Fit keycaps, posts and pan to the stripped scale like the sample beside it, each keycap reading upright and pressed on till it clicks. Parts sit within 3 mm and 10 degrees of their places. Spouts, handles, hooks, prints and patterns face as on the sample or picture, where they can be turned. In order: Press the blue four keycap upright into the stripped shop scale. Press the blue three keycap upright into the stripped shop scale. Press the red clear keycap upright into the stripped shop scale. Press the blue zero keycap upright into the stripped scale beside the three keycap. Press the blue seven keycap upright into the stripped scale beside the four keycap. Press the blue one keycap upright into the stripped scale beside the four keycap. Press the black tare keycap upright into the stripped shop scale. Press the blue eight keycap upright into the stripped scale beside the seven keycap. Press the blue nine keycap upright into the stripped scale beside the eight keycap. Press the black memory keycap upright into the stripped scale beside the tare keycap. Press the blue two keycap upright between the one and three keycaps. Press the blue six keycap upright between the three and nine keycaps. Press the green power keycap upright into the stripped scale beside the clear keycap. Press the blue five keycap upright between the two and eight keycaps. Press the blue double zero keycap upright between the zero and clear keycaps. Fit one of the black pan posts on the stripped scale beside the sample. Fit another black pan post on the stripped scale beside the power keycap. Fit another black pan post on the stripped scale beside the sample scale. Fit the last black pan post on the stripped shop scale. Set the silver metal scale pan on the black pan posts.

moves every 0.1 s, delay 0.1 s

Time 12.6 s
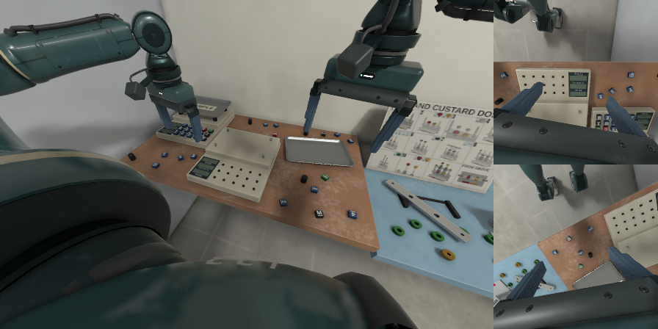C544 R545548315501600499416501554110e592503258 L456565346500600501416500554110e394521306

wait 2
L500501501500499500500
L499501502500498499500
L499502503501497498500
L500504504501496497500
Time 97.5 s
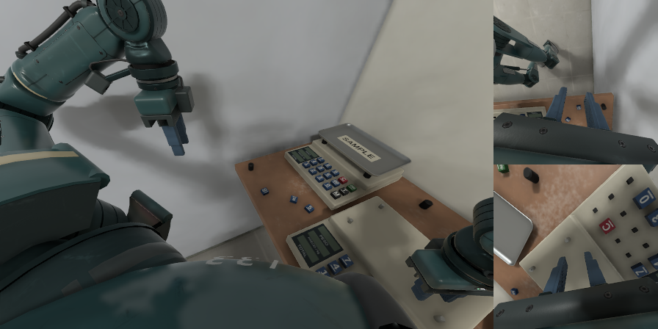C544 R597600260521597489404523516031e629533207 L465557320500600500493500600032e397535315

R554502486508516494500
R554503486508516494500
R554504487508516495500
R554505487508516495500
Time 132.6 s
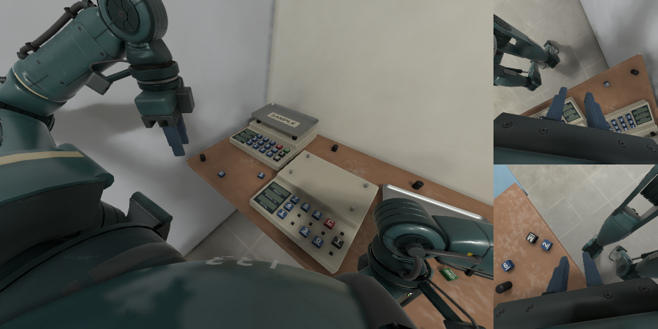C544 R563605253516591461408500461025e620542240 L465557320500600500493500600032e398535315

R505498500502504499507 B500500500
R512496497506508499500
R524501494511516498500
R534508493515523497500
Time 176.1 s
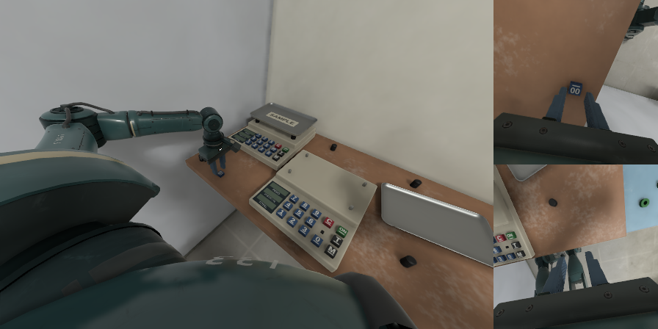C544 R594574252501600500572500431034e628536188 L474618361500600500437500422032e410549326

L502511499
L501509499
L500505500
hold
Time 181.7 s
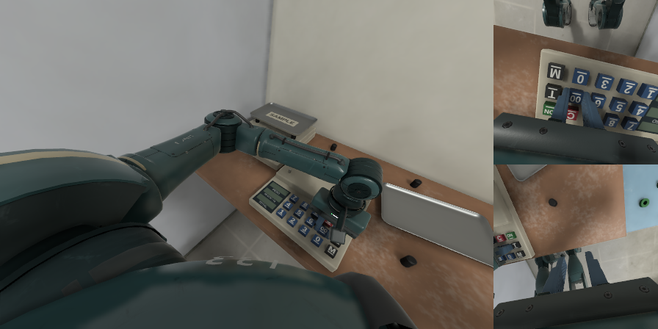C544 R594574252501600500572500431034e628536188 L553612299500600501428499570022e486556333

L500498500499500500510
L500498500499500500504
L500499500
hold
L500500499
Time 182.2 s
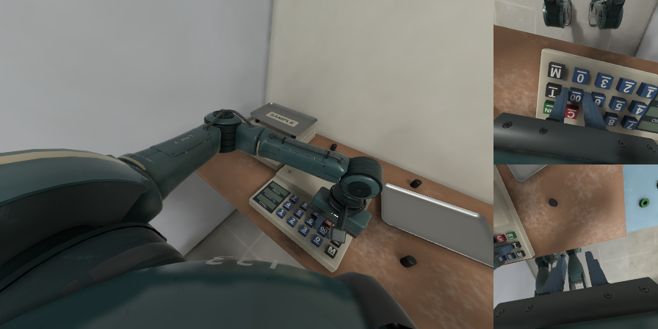C544 R594574252501600500572500431034e628536188 L553611299500600501428500570026e486556333

L500495500
L499490501500500500508
L495483504500498501500
L489480509500495501500
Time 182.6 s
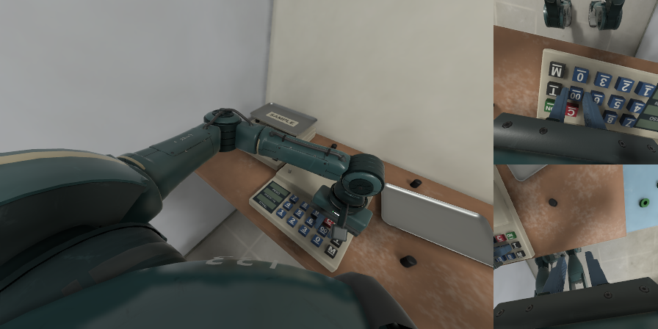C544 R594574252500600500572500431034e628536188 L553608299500600500428499569033e486554334

L476486520501489501500
L465494530502484502500
L460498535503482502500
L459500535503482502500e453494510
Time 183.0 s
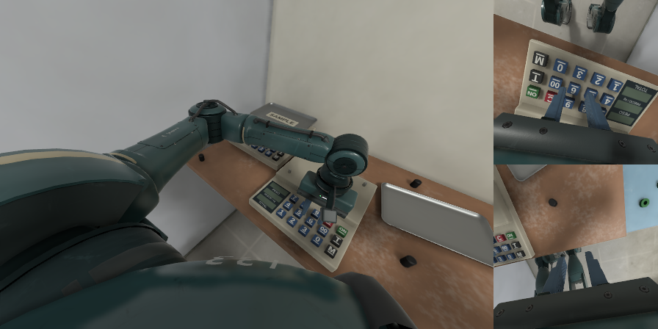C544 R594574252500600500572500431034e628536188 L541603309498600502416497554034e470551339

L458502535503482502500
L458502535503482502500
L459502535503481502500
L459502535503481502500
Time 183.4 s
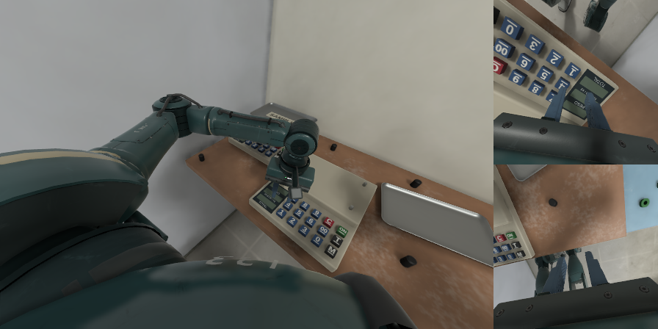C544 R594574252500600500572500431034e628536188 L520604327494600506403493525034e449550341

L458503535504482502500
L458503535504482502500e459495492
L459504535504482501500e462494490
L459504535504482501500e466493489
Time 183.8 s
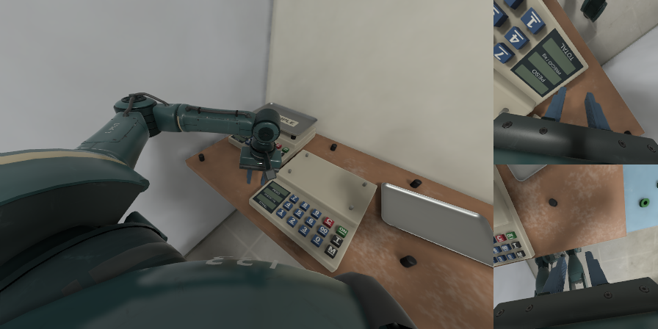C544 R594574252500600500572500431034e628537188 L501605342491599509400491496034e431548337

L458504535504482501500
L458503536505482501500
L459504535505482501500
L459504535505482500500
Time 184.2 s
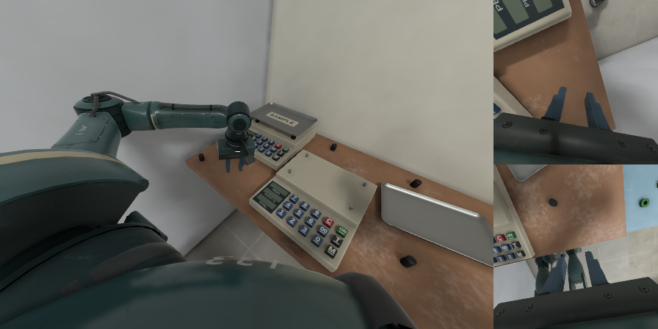C544 R594574252500600500572500431034e628536188 L483607358487598512406491468034e418546331

L459505535505482500500
L459505535505481500500
L459506534505482500500
L460506533506483500500
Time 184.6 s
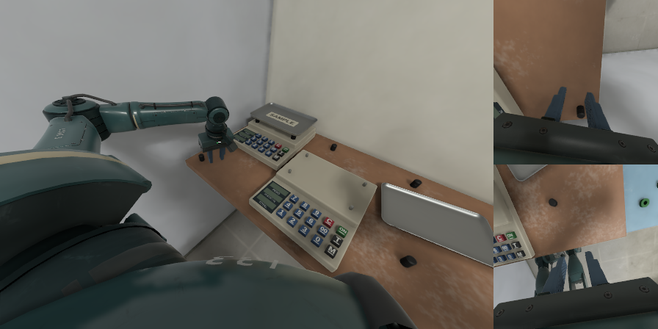C544 R594574252500600500572500431034e628536188 L464609373484598515418495442034e409546326

L465506529505485500500
L472506523504488500500
L482505516503492500500
L489504509502496500500
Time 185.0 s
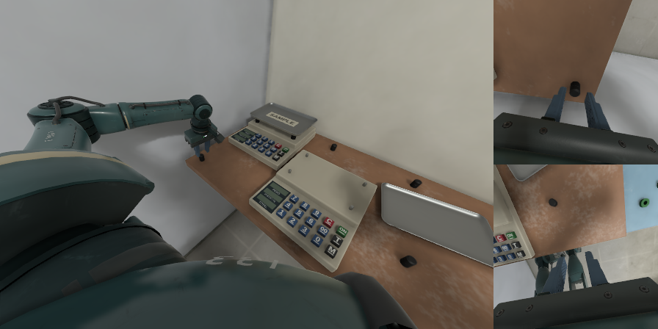C544 R594574252501600500572500431034e628536188 L453611383481597517430499429034e407546324

L496503504
Le500497500
L500500499500500500500
hold
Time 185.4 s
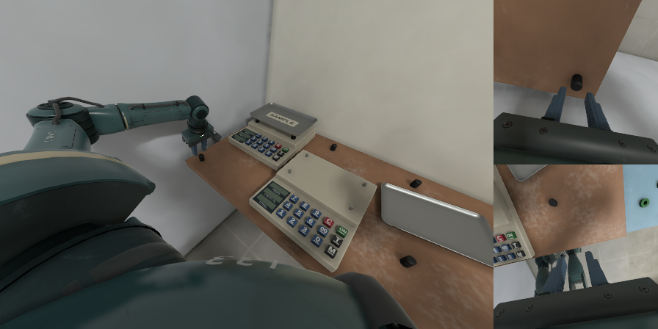C544 R594575252501600500572500431034e628537187 L451613385481597518432500427034e407546324

L500502500
L501506500
L502510499
L501514499
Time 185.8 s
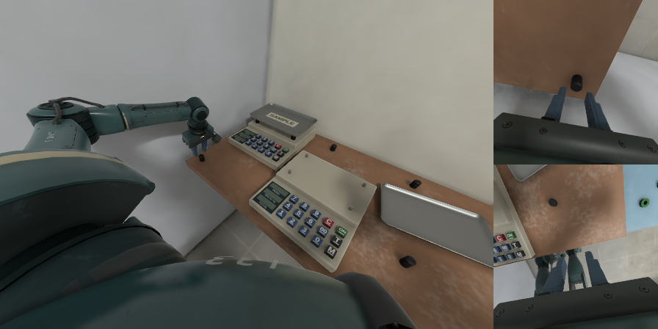C544 R594575252500600500572500431034e628537187 L451615384481597518432500427034e407547324

L501515499
L501512500
L500508500
hold
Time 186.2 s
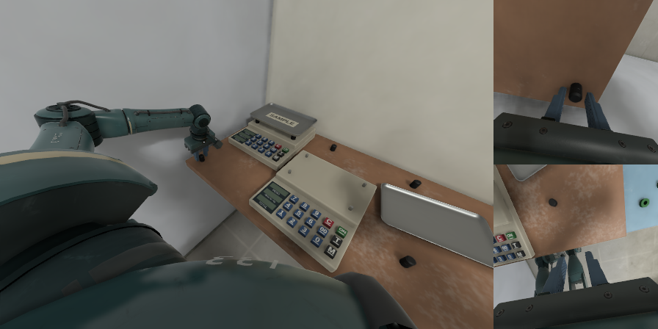C544 R594575252501600500572500431034e628537187 L451620384481597518432500427034e408548325

hold
L500500500500500500476
hold
hold
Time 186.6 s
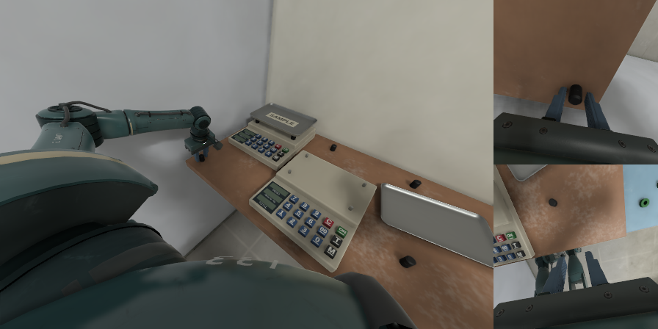C544 R594575252501600500572500431034e628537187 L451621384481597518432500427024e408548325

hold
hold
hold
L502495500
L506490498500502500500
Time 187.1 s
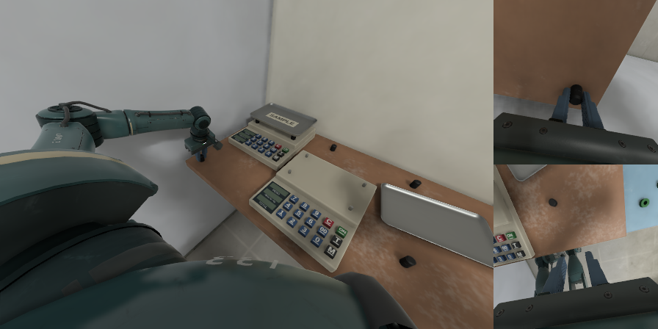C544 R594575252501600500572500431034e628537187 L451621384481597518432500427020e408548325

L518486493499506499500
L531485489499510499500
L542484485499514499500
L548484483498517499500e518497513
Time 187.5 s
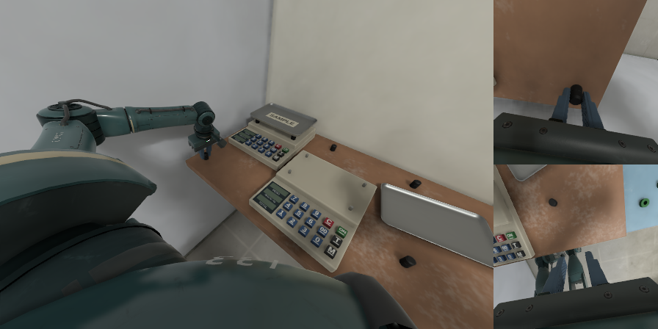C544 R594575252501600500572500431034e628537188 L461615381484597519424500435020e411548327

L551485482498517499500
L551486481499517499500
L551488481499518499500
L551488482499518499500
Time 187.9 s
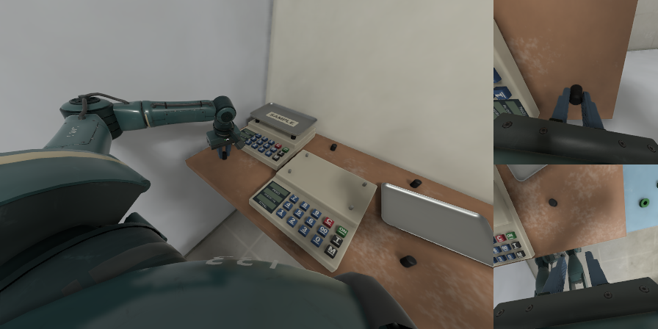C544 R594574252501600500572500431034e628536188 L484607372490597521409500458020e421547333

L551488481500518499500
L551488481500518499500e535497513
L552489481500518500500e537495512
L552489481501517499500
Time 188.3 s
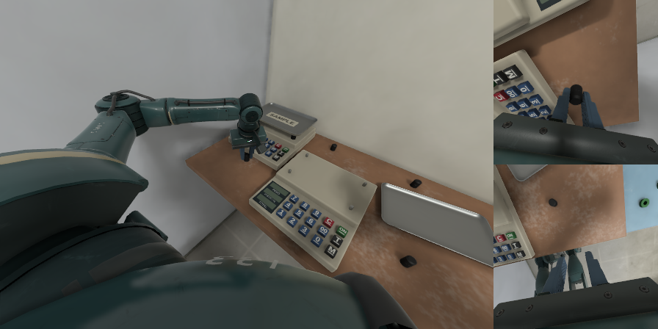C544 R594574252501600500572500431034e628536188 L509601363497597522401500488020e436546339

L551490481501517499500
L550491482501518500500
L546494483502516500500
L539496486502513499500e531497501
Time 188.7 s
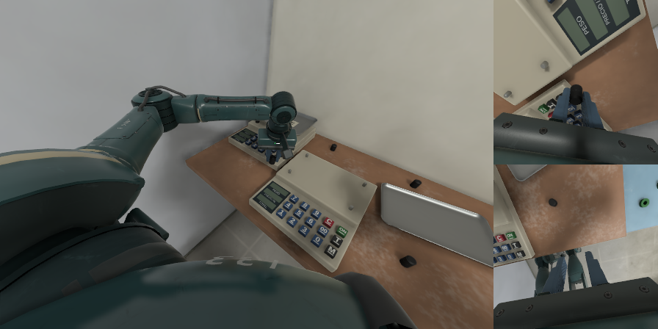C544 R594575252501600500572500431034e628537188 L529598356503597524401500512020e454546341

L527499490501509499500
L515501494500506500500
L507502497
hold
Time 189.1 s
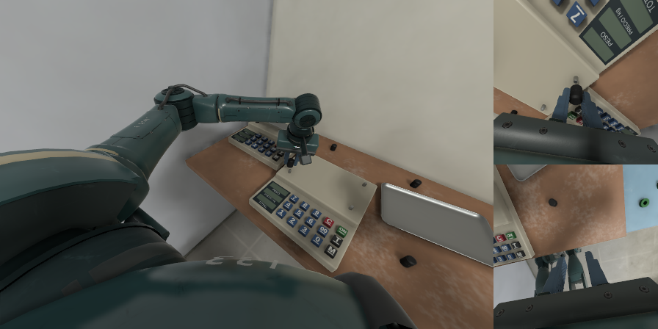C544 R594574252501600500572500431034e628536188 L539597352506597525403500524020e461546341

L500500500
hold
hold
L499501498
L498502496
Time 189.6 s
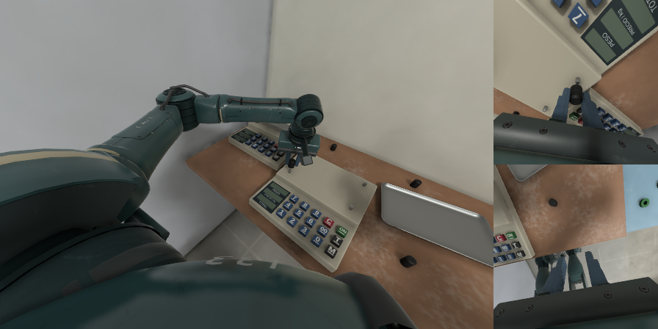C544 R594574252501600500572500431034e628536188 L540597352506597525403500524020e461546341

L499503496
L499503498
L500503499
L500504500
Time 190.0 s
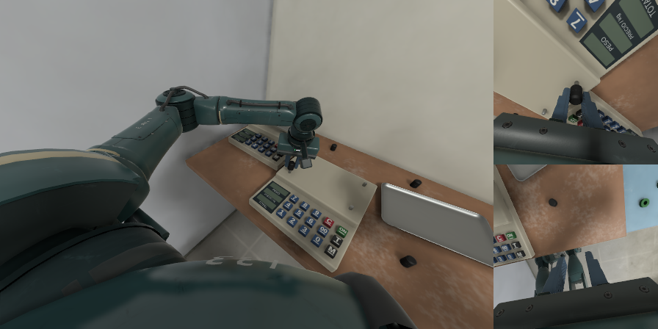C544 R594574252501600500572500431034e628536188 L539599350506597525403500524020e460546341

L500506500
L500508500
L500511500
L499513499
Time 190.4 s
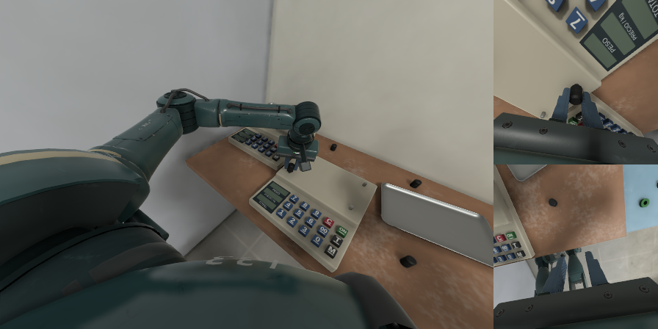C544 R594574252501600500572500431034e628537188 L539602351506597525403500524020e461548341

L499513499500500500500
L499512500
hold
hold
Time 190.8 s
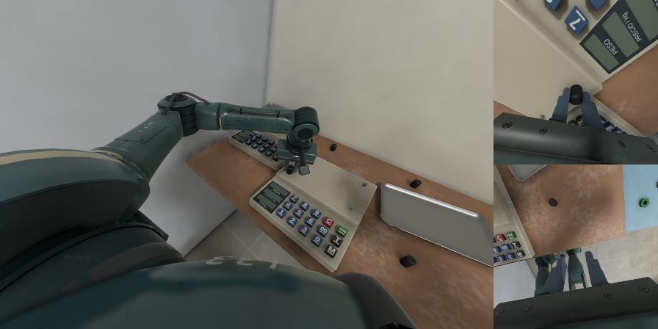C544 R594574252501600500572500431034e629537188 L539604351507596526403500524020e461549341

L499505500
L499500500
hold
L500499500
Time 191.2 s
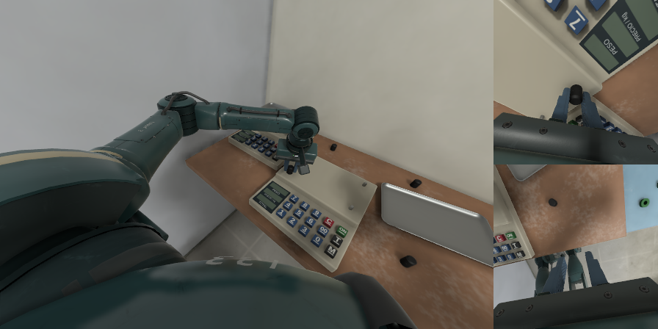C544 R594574252500600500572500431034e628537188 L539603350506597525403500524020e460549341

hold
hold
L499499500500500500513
hold
hold
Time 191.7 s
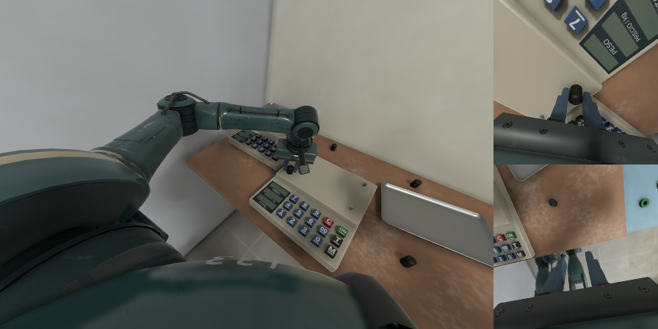C544 R594574252501600500572500431034e628536188 L539603350506597525403500524033e460549341

hold
L501499500
L501493500
L501485499
L503472497499499499500e503486501
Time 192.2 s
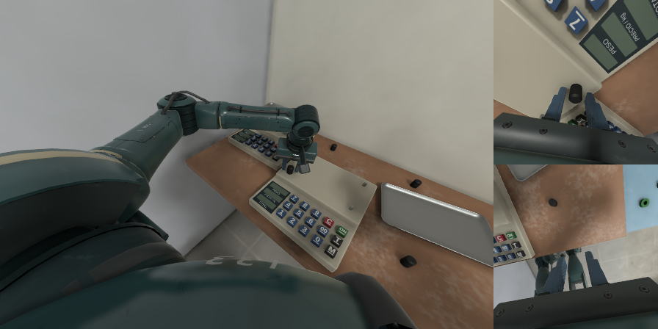C544 R594574252501600500572500431034e628536188 L539601350506597525403500524033e460547341

L508465492497497498500e505481501
L518474482494493496500e515491499
L528489472491488493500e520501498
Re500501500 L532500467489486493500
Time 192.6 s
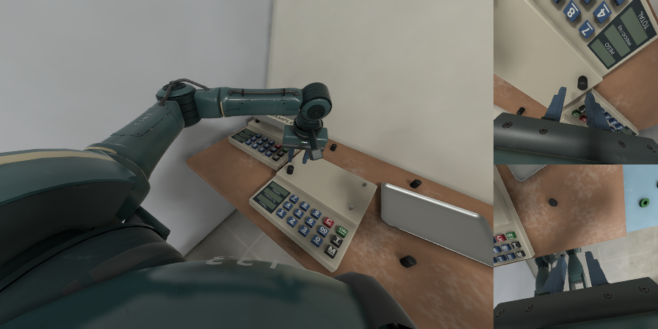C544 R594575252501600500572500431034e628537188 L545590345510598519401507516033e466544341

L532504466489486493500
L533505467489487493500
L532509467488487494500
L533509467488486494500
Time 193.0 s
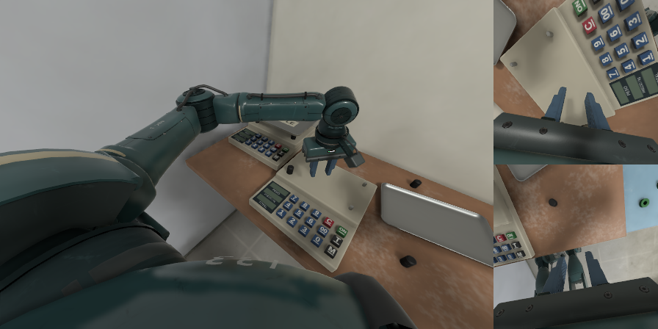C544 R594574252501600500572500431034e628536188 L560591330518598505402518493033e477548338

L532509467488486495500
L532510467487487495500
L532511467487487496500
L532511467487487496500
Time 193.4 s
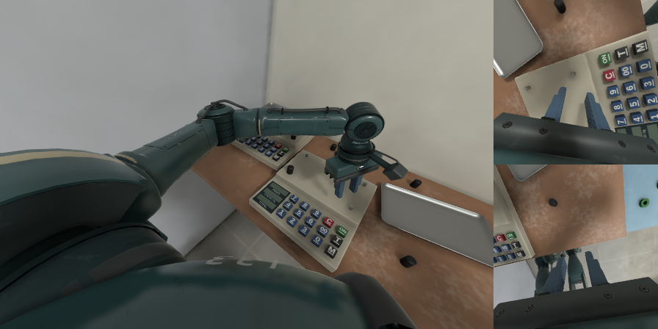C544 R594574252501600500572500431034e628536188 L574596315525596491407521469033e488555333

L532512467487487496500
L532513468487488497500
L532513468486488498500e522513482
L532514467486488498500
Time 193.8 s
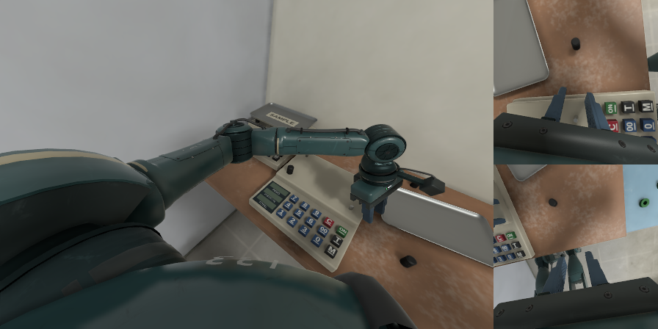C544 R594574252501600500572500431034e628536188 L589601300533592477417517447033e498562325

L531515467486488499500
L530515469487488499500
L527515473488490499500
L519513480491493499500
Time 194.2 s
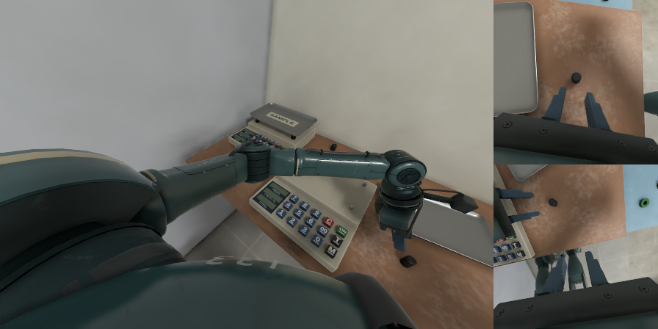C544 R594574252501600500572500431034e628536188 L602608286540585465428505431033e507569315

L511510488495496500500
L505505495498498500500
hold
hold
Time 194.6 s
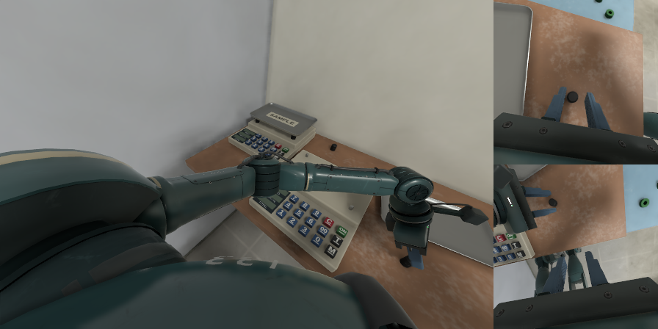C544 R594574252501600500572500431034e628536188 L607611281542582461432500427033e509571312

hold
L501506501
L502512501
L502516500
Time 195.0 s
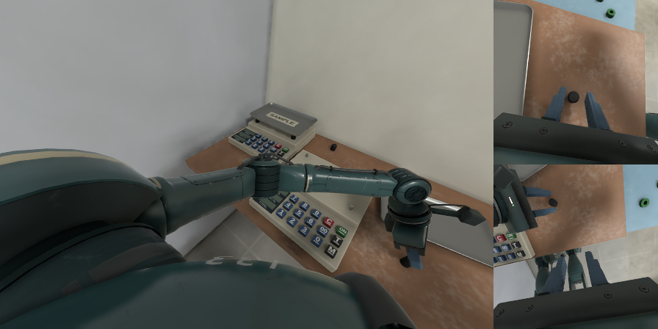C544 R594574252501600500572500431034e628536188 L607614282542582461432500427033e509572311

L501516499
L500513500
L500508500
L500504500
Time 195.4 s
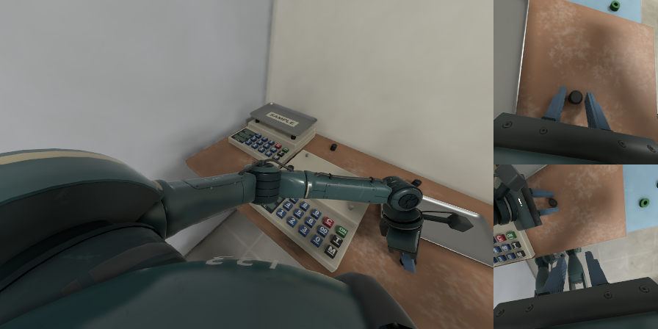C544 R594574252501600500572500431034e628536188 L608620282542582461432500427033e509574309

L500502500
hold
L500500500500500500476
hold
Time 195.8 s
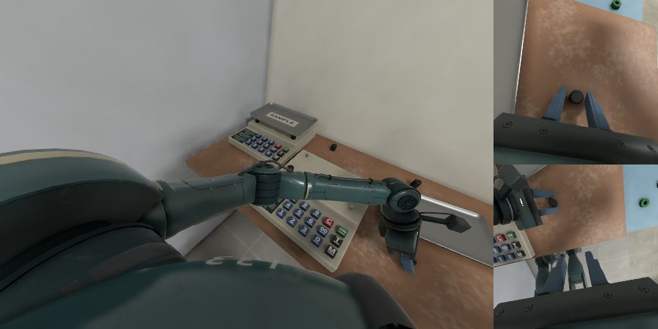C544 R594574252501600500572500431034e628536188 L608620282542582461432500427032e509574309

hold
hold
hold
hold
L499494501
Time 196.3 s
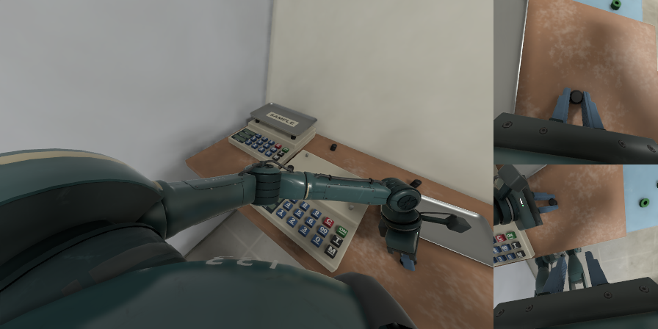C544 R594574252501600500572500431034e628536188 L608620282542582461432500427020e509574309

L497487503500502500500e498492508
L489480511500506500500
L480475519501511501500
L472473526501515501500
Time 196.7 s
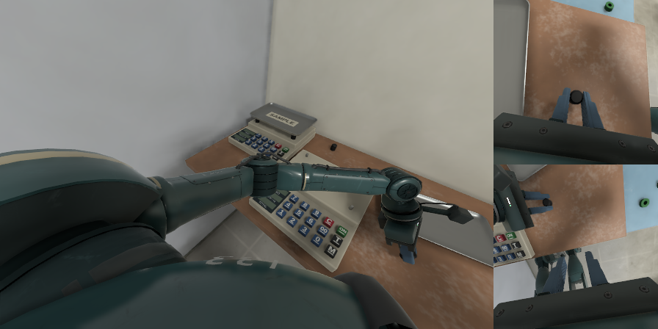C544 R594574252500600500572500431034e628536188 L603612286538583458426501433020e506570315

L468472530500518500500
L466473532500519500500
L465476532499519500500
L468480529499517500500
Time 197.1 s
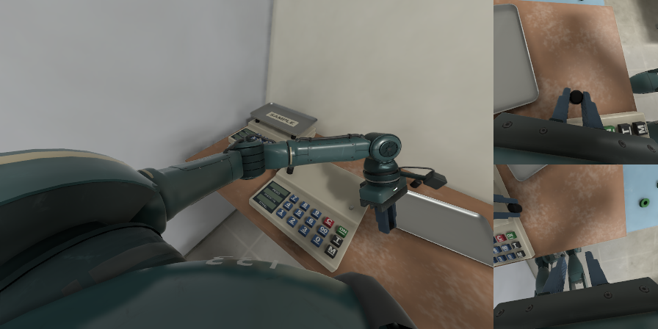C544 R594574252500600500572500431034e628536188 L588600300525583450410500456020e499565323

L473486524499515500500e490488511
L482493517499510500500
L489500510499506500500
L495502504
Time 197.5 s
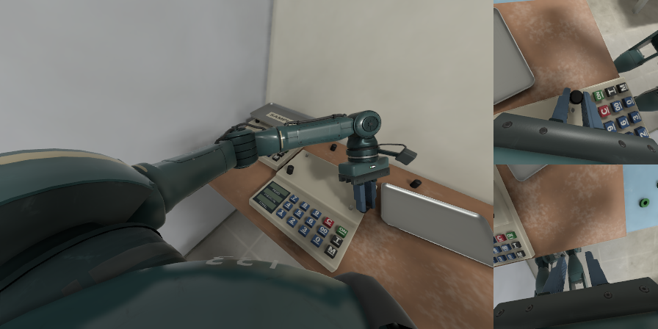C544 R594575252501600500572500431034e628536188 L579596308516582445404500472020e496562327

L499501501
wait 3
L499501504
L498503508
L498503509
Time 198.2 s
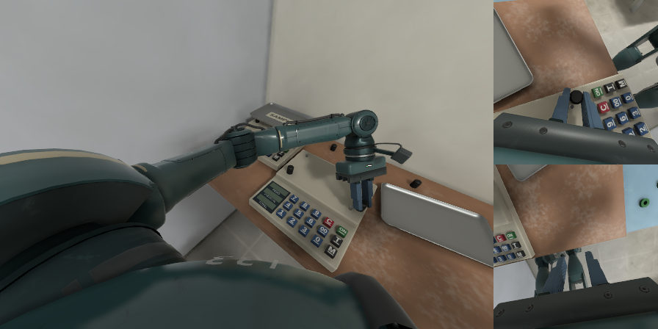C544 R594575252501600500572500431034e628536188 L578597309516582445404500472020e495562327

L498503507
L498503505
L499503503
L500504502
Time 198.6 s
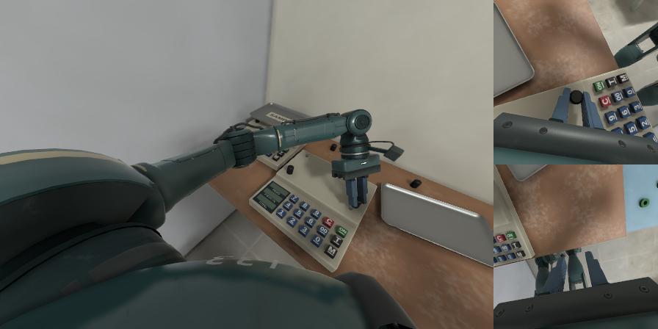C544 R594575252501600500572500431034e628536188 L577598312516582445404500472020e495562327

L500505500
L500506500
L500508500
L500511500
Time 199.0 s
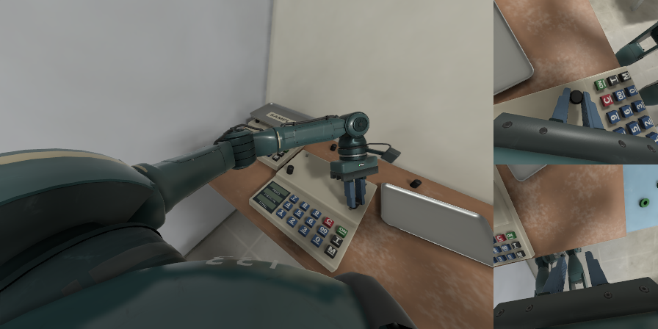C544 R594574252501600500572500431034e628536188 L577600312516582445404500472020e495564327

L500514500
L500513501
L500511501
L500510501
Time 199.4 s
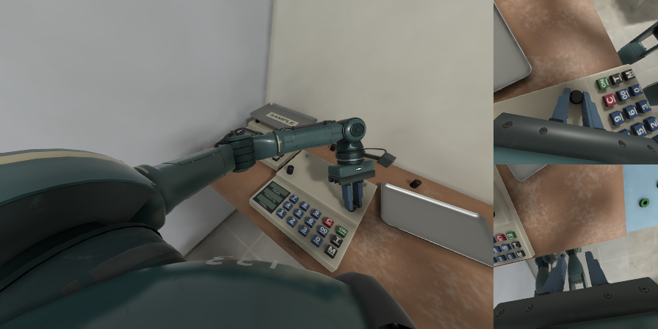C544 R594574252501600500572500431034e629536188 L578604312516582444404500472020e495565326

hold
L500505501
L500501501
L500500501
hold
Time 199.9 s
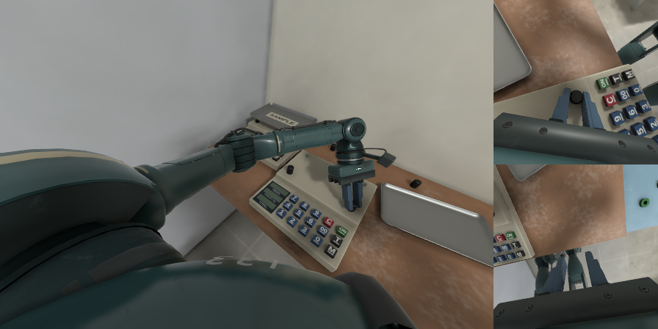C544 R594575252500600500572500431034e628536188 L577603312516582444404500472020e495565326

hold
hold
L500500501500500500514
hold
hold
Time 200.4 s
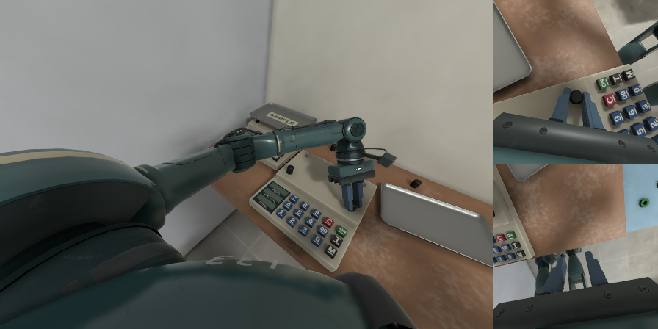C544 R594574252501600500572500431034e628536188 L577604312516582445404500472029e495565326

hold
L500496499
L500489500
L497483508
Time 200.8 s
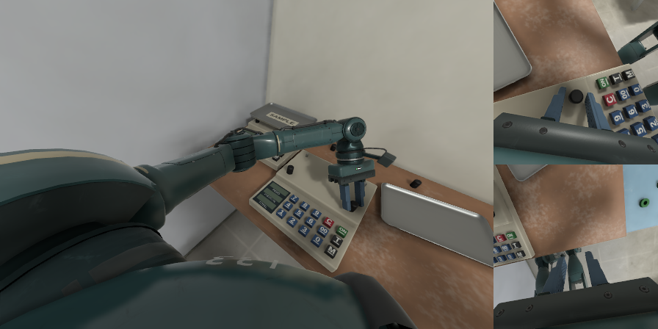C544 R594574252501600500572500431034e628536188 L577602312516582445404500472034e495564326

L492480520
L488485532
L485495540
L485502536
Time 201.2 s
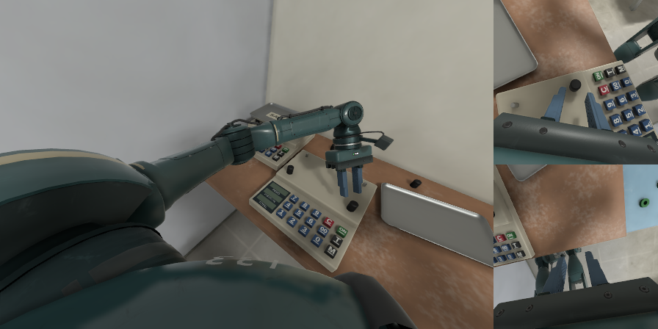C544 R594574252501600500572500431034e628536188 L573595323516582445404500472034e493559329

L490503525
L495502513501500500500
L498501504
L499500501
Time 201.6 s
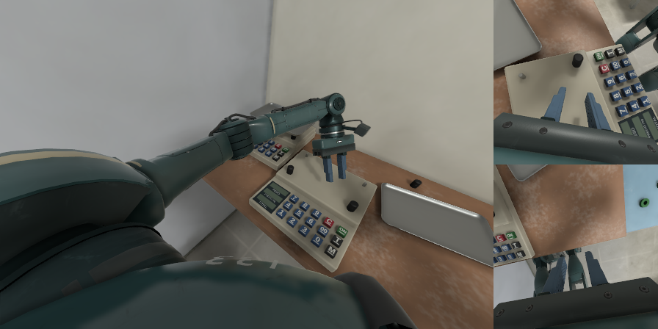C544 R594575252501600500572500431034e628536188 L569596332516582445404500472034e493558330

hold
hold
B502501496
B509503484
